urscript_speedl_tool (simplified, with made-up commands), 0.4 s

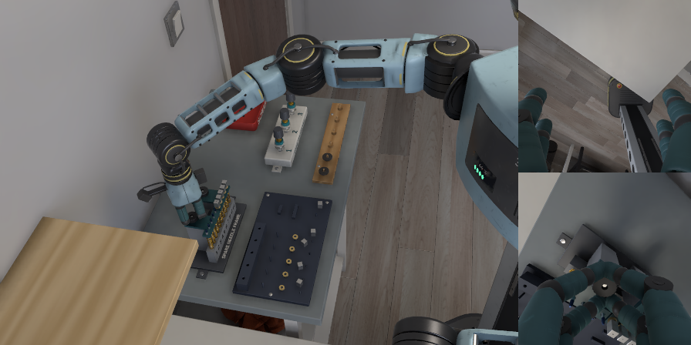R -258 964 784, 0 100 0, -38 0 92, 0, tips 19 -3 128, 19 3 129, -19 4 131, -19 -3 129. L 103 787 252, 0 100 0, -35 0 94, 112, tips 19 66 131, 19 -66 131, -19 -66 131, -19 66 131. Base. Camera 1072, -8 73 68, 99 11 0

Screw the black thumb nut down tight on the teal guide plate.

right: speedl(in_tool([0.000, 0.000, 0.000, 0.01, 0.00, 1.94]), a=5)
right: rq_move(255)
right: set_thumb([0.000, 0.000, 0.000])
right: set_index([0.000, 0.000, 0.000])
right: set_middle([0.000, 0.000, 0.000])
right: set_ring([0.000, 0.000, 0.000])
left: speedl(in_tool([0.000, 0.000, 0.000, 0.00, 0.00, 0.00]), a=5)
left: rq_move(0)
left: set_thumb([0.000, 0.000, 0.000])
left: set_index([0.000, 0.000, 0.000])
left: set_middle([0.000, 0.000, 0.000])
left: set_ring([0.000, 0.000, 0.000])
set_base([0.000, 0.000, 0.000])
